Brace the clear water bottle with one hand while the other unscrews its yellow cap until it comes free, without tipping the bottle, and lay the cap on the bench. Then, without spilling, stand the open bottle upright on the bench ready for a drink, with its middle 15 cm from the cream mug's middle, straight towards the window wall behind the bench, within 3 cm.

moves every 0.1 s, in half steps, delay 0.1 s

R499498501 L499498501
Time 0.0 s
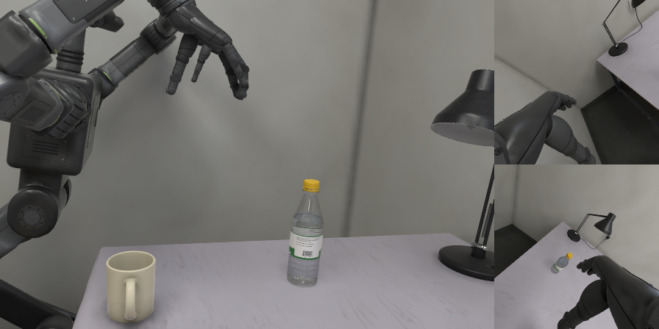C511 R482504431500600500597500524096t515488623i521606624m504606625r487607622l472604602e407505395 L478501551500600500403500475096t515512623i521394624m504394625r487393622l472396602e423468617

Rm500498500
Ri498500500m500481499r500489501l500498501
Ri496500500m500456485r500458494l502476507
Ri495500500m502446462r502437467l506446496
Rm502461457r503451448l507440467
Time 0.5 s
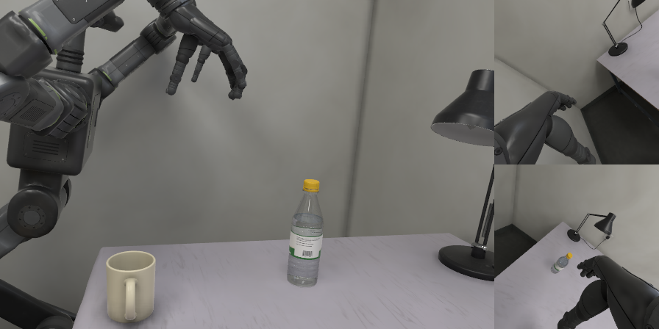C511 R482504431500600500597500524084t515488623i518605624m504570616r487574619l473587608e407505395 L478501550500600500403500475096t515512623i521394624m504394625r487393622l472396602e423468617

Ri498500500m502484471l505464455
Rl501491466
Rm500499494l500501485
R500496503i500499500m500500495r500501495 Lr500501500
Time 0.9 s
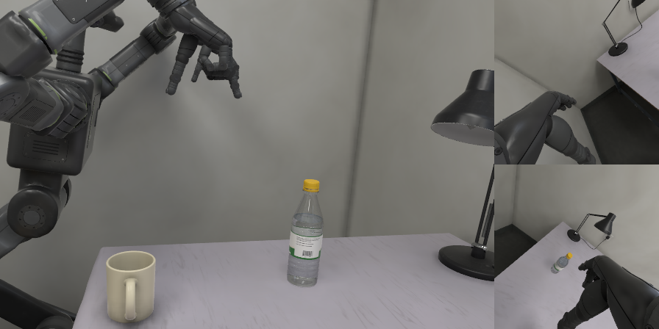C511 R482504431500600500597500524071t515488623i515605624m506543579r490539571l479538565e407505395 L478501550500600500403500475096t515512623i521394624m504394625r487393622l472396602e423468617

R507498504500502500500t500506501i500494501 L503506494496500499500t500496501i500505501m500505500r500505500l500503502
R520500509500506500500t500511501i500489501 L510516482489502497500r500505500
R538504513500512500500t500512501i500486501 L523530464479504493500t500496501i500505501m500505500r500505500l500503502
R553508518500516500500t500513500i500486500 L533542448470506490500t500493502i500503501m500501500l500503501
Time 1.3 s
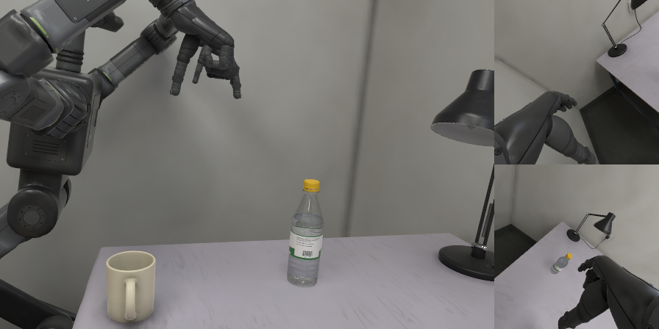C511 R483505432500600500597500523061t515494624i515598625m506543574r490540566l479539560e407504395 L478502549500600497403500476095t515509624i521399625m504398625r488398622l472398604e424469617

R568514521500520500500t500512500i500487500 L541558433461508488500t500481503i500509502m500504501
R576516521499522499500t500513500i500494500 L548568423454508487500t500495501i500502500m500502500
R582520524499526499500t500506500i500495500 L552576419449510485500t500487501i500506501m500505500
R583522525500526497500t500504500i500496500 L554578417448510484500t501478499i500511501m500507500
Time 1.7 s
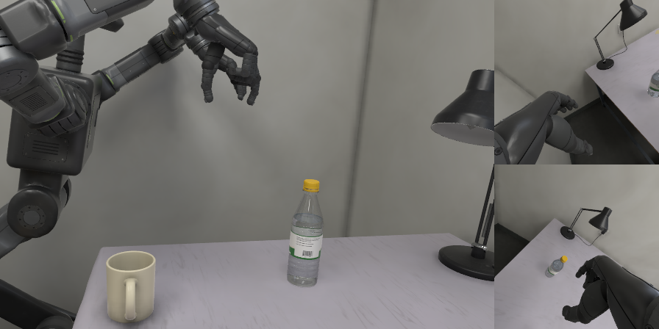C511 R497508435499600500600501510036t515512624i515582625m506543574r490540566l479539560e412490400 L488514534508595471402502480078t515497626i521405627m504402626r488400622l472401605e433481618

R583526525501526499500t500503500 L552582419447510482500t500510498i500495499m500498500l501502501
R582528524501526499500t500505500i500494500l500501499 L552584419447510482500i500491498m500496500
R580530522500526497500t501521496i502479496m500500497r500500497l501501498 L552588422444510482500
R576534521500526497500t500505500i500495500m501500500r500500499l500500499 L552590424444510482500
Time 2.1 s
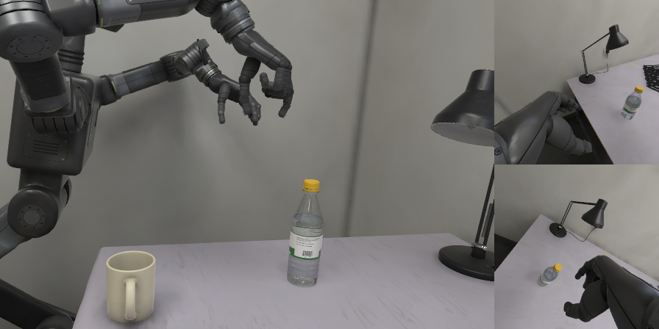C511 R511512439499600500600501495030t515515624i515577625m506543574r490540566l479539560e418481407 L497527519514582444401506485081t515499626i521404626m504402626r488400622l472403605e440495618

R573540521500524497500t500494501i499508501m500500501r500500501l500500501 L549596427444510482500
R569544519499524499500l500500501 L548596429444510482500
R559546518499520499500 L542590437451508484500
R544542513500516500500 L533578448459506487500e488676450
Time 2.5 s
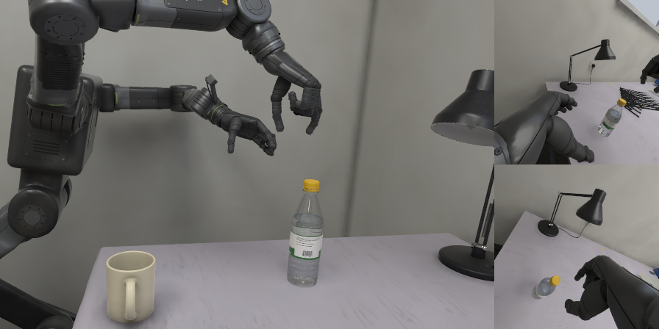C511 R526520443499600500598501479027t515517625i515576625m506543574r490540566l479539560e429474416 L507543504517556419401513489089t515505625i521401625m504401626r488400622l473403606e446524615

R531538509501514499500 L525564457466506488500e466684436
R524536507500512497500 L523562464470504490500e446688421
R521542507500512497500 L525570468472504491500e438666410
R518550507499510499500 L526578469475502491500e442622411
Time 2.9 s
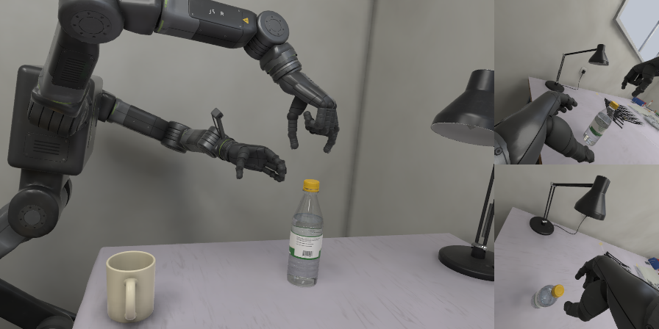C511 R533528445499600500595500469030t515515625i515578626m506543574r490540566l479539560e437473422 L513556494515534407402517490089t515505625i521401625m504401626r488400622l473403606e442557604

R513546504500508500500 L519570476480502494500e457576430
R504536504 L509552483487500496500e474542453
R499518501 L502528493e486520474
hold
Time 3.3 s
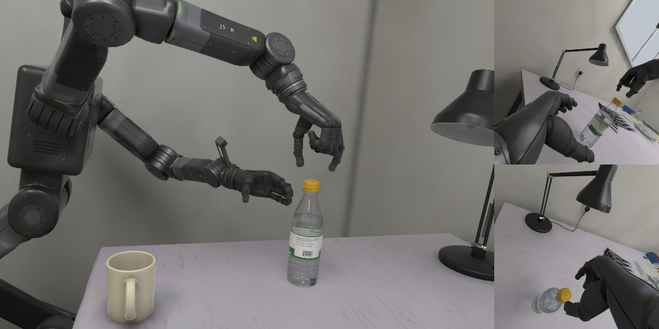C511 R536537446500600500594500465030t515515625i515578626m506543574r490540566l479539560e441474424 L517568490515521403403520489089t515505625i521401625m504401626r488400622l473403606e433574591

hold
hold
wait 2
R497496503
R496494504 L496494501
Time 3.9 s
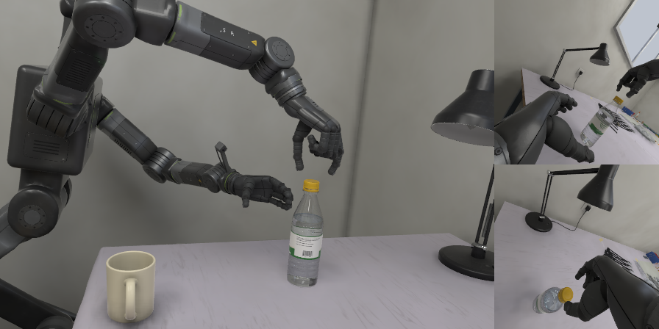C511 R536538446500600500594500465030t515515625i515578626m506543574r490540566l479539560e441474424 L517570489515521403403520489089t515505625i521401625m504401626r488400622l473403606e432575590

hold
R496494501 L497494503
hold
hold
hold
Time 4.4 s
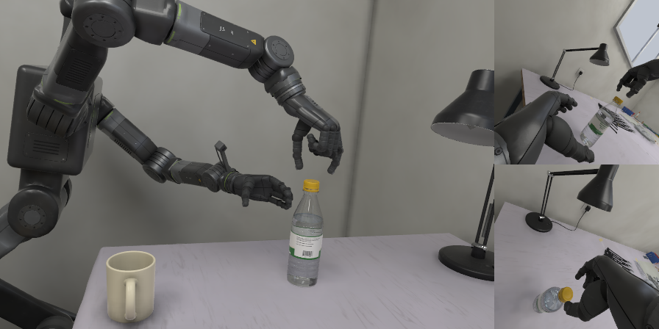C511 R536538446500600500594500465030t515515625i515578626m506543574r490540566l479539560e441474424 L517570489515521403403520489089t515505625i521401625m504401626r488400622l473403606e432575590

R496508501t500504500i500498500
R493522501t500511499i500492499m500500499r500500499l500500499
R492540500t500502500i500498500m500500501r500501500l501500500
R494548500m500500501r499500500
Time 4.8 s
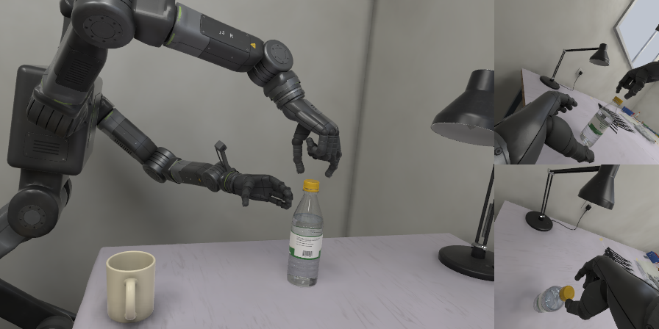C511 R536541446500600500594500465021t515522624i515573625m506543574r490540566l479539559e441474424 L517570489515521403403520489089t515505625i521401625m504401626r488400622l473403606e433575590

R497544500i500502500r500500501
R497534500
R499516501
hold
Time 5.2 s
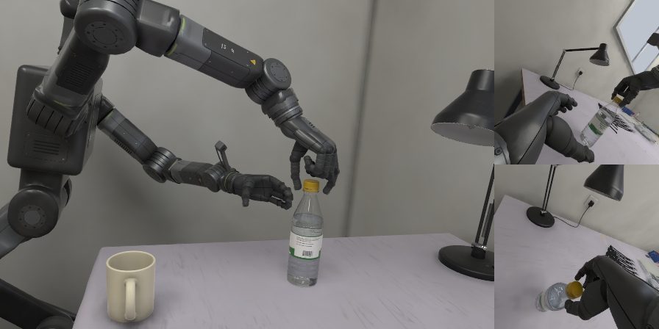C511 R535549446500600500594500465026t515518625i515575625m506543575r490540566l479539560e443476423 L517570489515521403403520489089t515505625i521401625m504401626r488400622l473403606e433575590

R497498503
Rt500505499i500498500
Rt500507499i500496500
Rt500506500
Ri500496500
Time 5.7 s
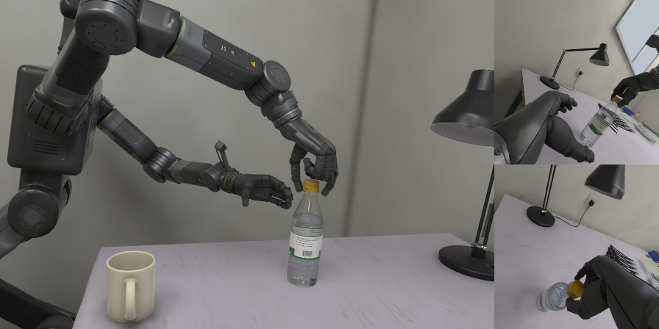C511 R535549446500600500594500465019t515523624i515573625m506543575r490540567l479539560e443477423 L517570489515521403403520489089t515505625i521401625m504401626r488400622l473403606e433575590

Rt500503500i500496500
Rt500504500i500496500
Rt500499500i500496500
Ri500496500
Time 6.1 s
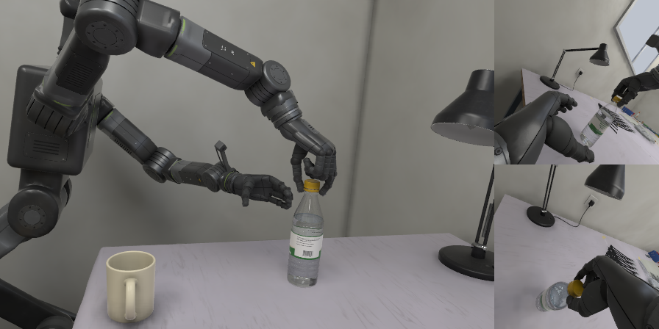C511 R535549446500600500594500465014t515526624i516568625m506543575r490540567l479539560e443477423 L517570489515521403403520489089t515505625i521401625m504401626r488400622l473403606e433575590

Rt500498500i500496500
Ri500496500
Ri500496500
Rt500502500i499500500
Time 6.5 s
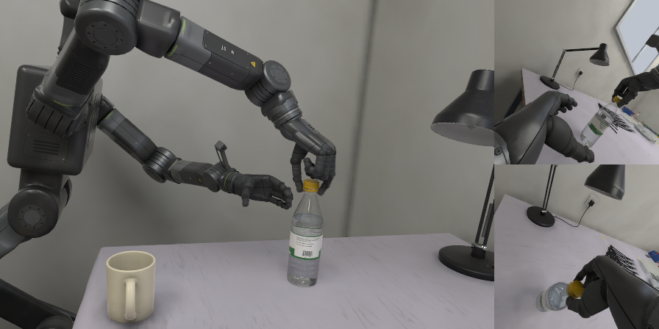C511 R535549446500600500594500465015t515524625i516564626m506543575r490540567l479539560e443477423 L517570489515521403403520489089t515505625i521401625m504401626r488400622l473403606e433575590

Rt501511497i501491497m500500498r500500498l500500499
Rt502521494i503482493m500500497r500500497l500500497
Rt502525492i504476490m500500497r500500497
R497488503m500500497r500500497l501500497
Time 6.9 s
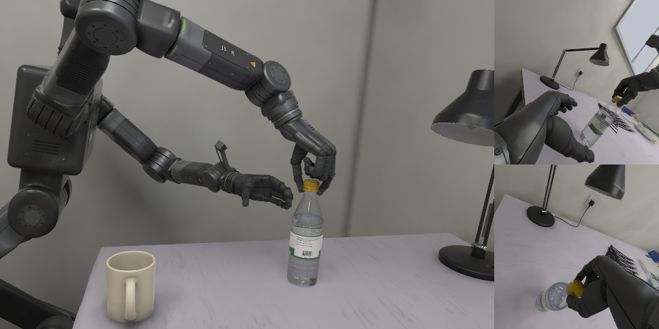C511 R535549446500600500594500465011t516527624i516562625m506544573r490540564l479539558e443477423 L517570489515521403403520489089t515505625i521401625m504401626r488400622l473403606e433575590

R496478504m500500497r500500497
R491466511m500500497r500500497l500500498
R486456522m500500497r500500497l500500498
R475456538
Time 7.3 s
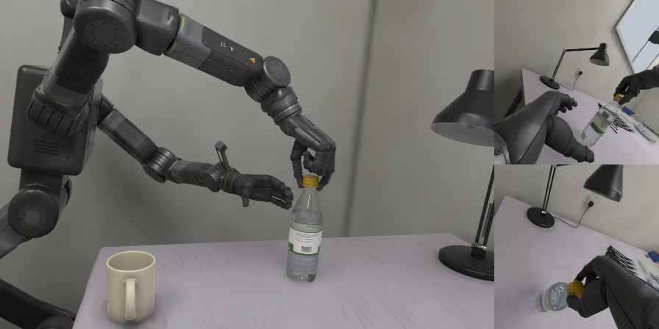C511 R535546447500600500594500465010t516527624i515562625m506544569r491540561l479539555e442476423 L517570489515521403403520489089t515505625i521401625m504401626r488400622l473403606e433575590

R467466552m500500497r500501497l500501498
R462478559e494486508
R461488563m500500497l500501498e498492507
R461494563m500500497r499501499e501492510
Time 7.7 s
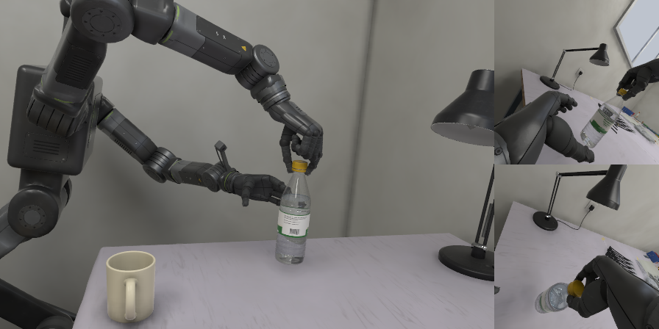C511 R529541456500600500594500465010t516527624i515562625m506544566r491541558l479540552e440472425 L517570489515520403403520489089t515505625i521401625m504401626r488400622l473403606e432575590

R461500560e504496507
R464502555e508506503
R470508546m500501499r500501499l500501499e510508502
R477510534
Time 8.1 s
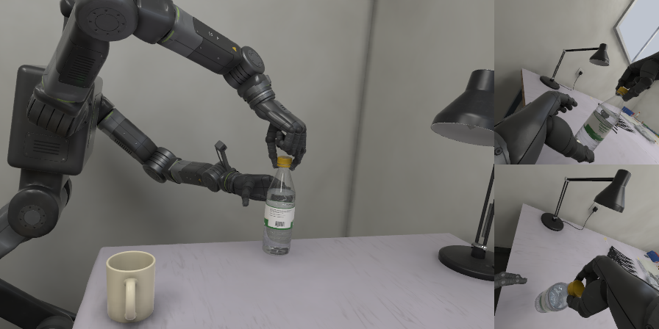C511 R522543467500600500594500465011t516527624i515562625m506544563r490542557l478541551e441472426 L517570489515521403403520489089t515505625i521401625m504401626r488400622l473403606e433575590

R483508525
R488502514
hold
hold
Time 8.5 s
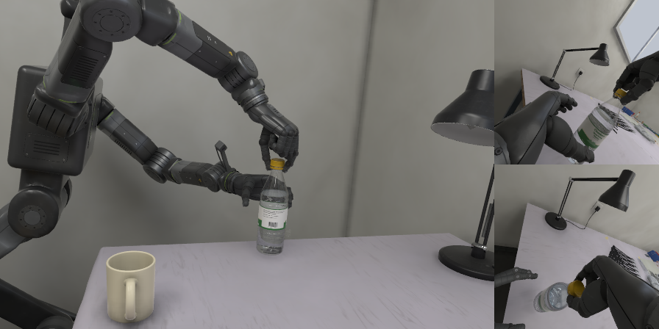C511 R520544471500600500594500465011t516527624i515562625m506545562r490542556l478542551e441471427 L517570489515521403403520489089t515505625i521401625m504401626r488400622l473403606e433575590

hold
hold
R499504501
R497512503 L497498500
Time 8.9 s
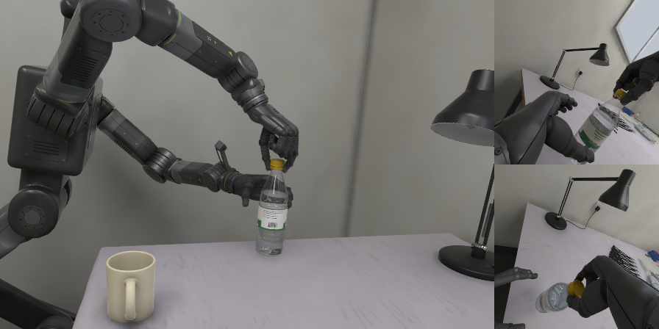C511 R520545470500600500594500465011t515527624i515562625m506545562r490542556l478542551e441471427 L517570489515521403403520489089t515505625i521401625m504401626r488400622l473403606e433575590

R497520503
R497516503 L499500499501500499500
R497514500
R497510500t500518495i503483494r500501500
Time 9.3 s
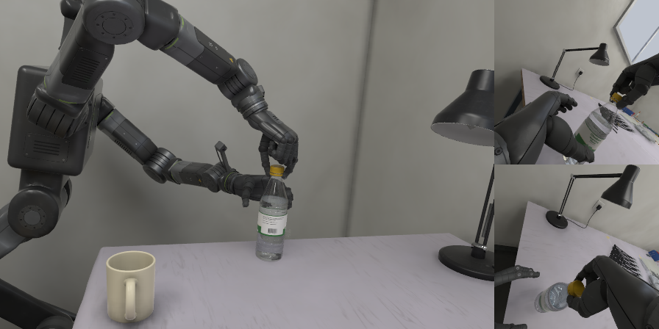C511 R520548471500600500594500465011t516527624i515562625m506545562r490542556l478542551e443472428 L517570489515521403403520489089t515505625i521401625m504401626r488400622l473403606e433575590

Rt500506499i501494499
Rt500499500i500501500r500499500
R499498501t501499500i500501500r500499500
R499494501499500501500t500499500i500502500
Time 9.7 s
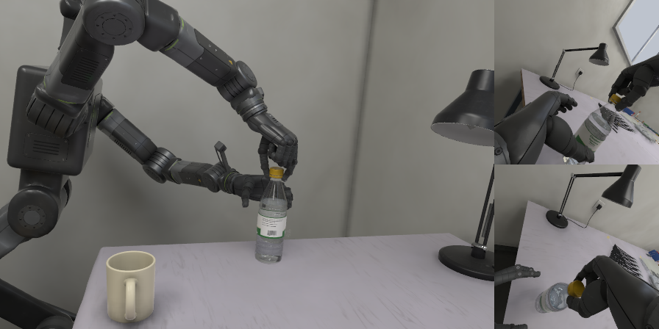C511 R520549471500600500594500465014t515525624i515564625m506545562r490542556l478542551e443473427 L517570489515521403403521489089t515505625i521401625m504401626r488400622l473403606e433575590

R499480504491500503500t500498500i500502500e507498507
R499466504482500507500t500495500i500506500m500499502r500500501l500499501e512496516
R498456507467498512500t500489500i500512500m500499506r500498503l501497503e526496533
R500458508454498516500t500490499i500511500m500499508r500499506l500499504e539496549
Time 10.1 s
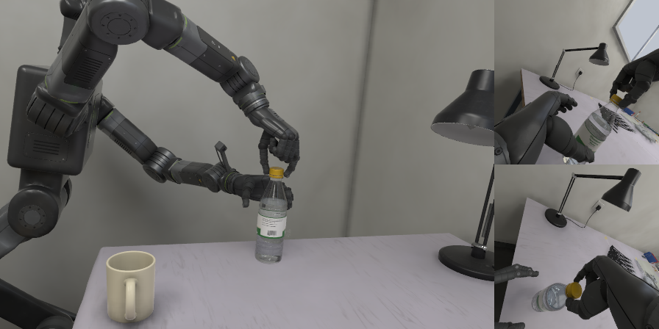C511 R520546470497600493594500465021t515521624i515569625m506544564r490542557l478541551e444472429 L517570489515521403403521489089t515505625i521401625m504401626r488400622l473403606e433574590

R500466511446496519500t500492499i500507500m500499507r500499504l500499503e553504560
R500474511439492520500t500499500m500500505l500500505e560514565
R497482511437488522500t500502500m500500503r500500502e560524562
R497486511436486520500t500503501r500500502l501500504e557530559
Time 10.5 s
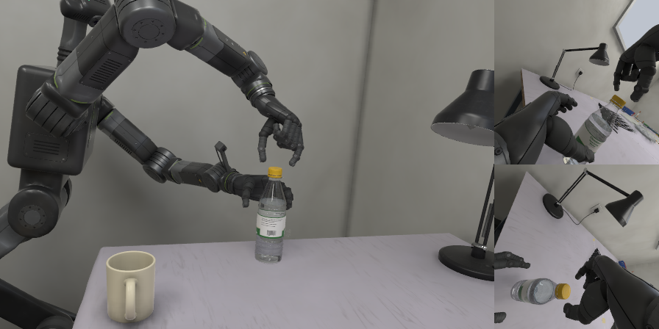C511 R520540471486590458595500468033t515513624i515578625m506543572r490540562l478539557e453472439 L517570489515521403403521489089t515505625i521401625m504401626r488400622l473403606e433575590

R496492510436484517500m500500501r500500502e556542549
R493496510436480515500r500500502e555556536
R491498508438476513500r500500502e549564522
R489498508439472509500r500500502e541562513
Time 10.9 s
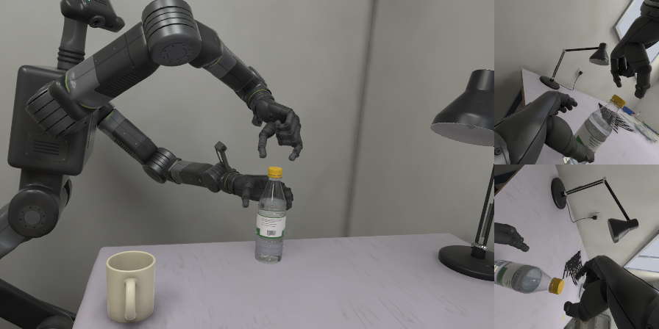C511 R519538471484564425598500479030t515515625i515578625m506543574r490540565l479539560e463480448 L517570489515521404403521489089t515505625i521401625m504401626r488400622l473403606e433575589

R487500507442468506500e530550510
R486502505442462503500e517530506
R484502504446458499500e506512500
R484502504449454496500e499500496
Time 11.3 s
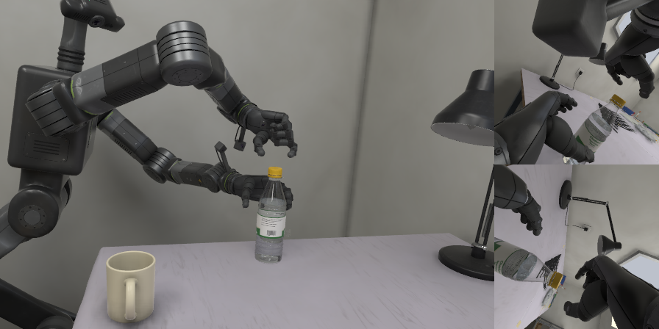C511 R518537471501531405600499501030t515515625i515578625m506543574r490540566l479539560e469489450 L517570489515521403403521489089t515505625i521401625m504401626r488400622l473403606e433575589

R483502503455450494500
R484504501458446491500e489494477
R483502500466444488500e484494466
R485502496470442487500e478504446
